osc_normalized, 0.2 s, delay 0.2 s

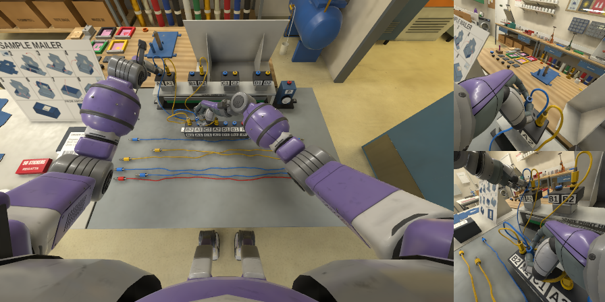R 509 126 54, -35 64 -69, 88 48 0, 2, tips 19 36 106, 19 59 108, 6 45 63, -10 43 56. L 685 274 169, 62 -42 -66, -56 -83 0, 2, tips 18 -35 107, 19 -58 108, 7 -45 63, -10 -43 55. Base. Head 0 63. Camera 117 0 559, 45 0 -89, 0 -100 0

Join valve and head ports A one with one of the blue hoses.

[-0.004, 0.006, 0.008, 0.000, 0.000, 0.000, 1.00, -0.007, -0.046, 0.044, -0.007, 0.037, 0.042, 0.000, -0.007, 0.020, 0.000, -0.002, 0.011, 0.003, 0.009, 0.026, 0.005, -0.018, 0.001, 1.00, -0.019, 0.117, 0.095, -0.028, -0.102, 0.088, 0.000, 0.000, 0.000, 0.000, 0.000, 0.000, 0.000, 0.000, 0.000, 0.000, 0.000]
